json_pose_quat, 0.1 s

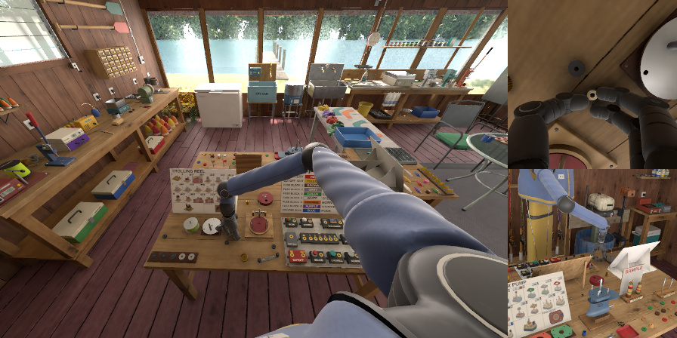R 681 -110 -3, 0 0 -100, 96 28 0, 5, tips 0 -17 158, 15 15 160, -15 7 159. Base. Camera 138 -37 936, 72 -28 -63, -37 -93 0
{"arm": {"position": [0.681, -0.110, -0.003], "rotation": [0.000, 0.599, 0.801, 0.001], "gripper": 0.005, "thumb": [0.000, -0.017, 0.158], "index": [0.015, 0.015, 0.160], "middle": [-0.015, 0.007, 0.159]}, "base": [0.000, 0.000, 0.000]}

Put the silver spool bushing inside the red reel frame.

{"arm": {"position": [0.682, -0.110, -0.003], "gripper": 0.000, "thumb": [0.000, -0.015, 0.157], "index": [0.015, 0.012, 0.158]}}
